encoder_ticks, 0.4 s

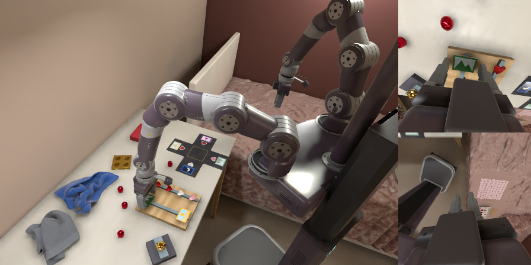R joints 10 12 21 123 0 24 -52, 346 -237 1036, 0 0 -100, 66 -75 0, 20. L joints 43 69 6 91 0 13 -12, 360 465 805, 0 0 -100, 52 -86 0, 70. Torso joints 799. Base. Camera -216 736 1676, 58 -51 -63, -60 -79 9
2161,2179,2289,3449,2050,2323,1459,20,2534,2834,2119,3088,2046,2198,1917,70,799,0,0,2048

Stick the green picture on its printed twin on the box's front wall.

2161,2179,2289,3450,2050,2323,1459,20,2534,2845,2122,3080,2046,2192,1917,70,799,0,0,2048
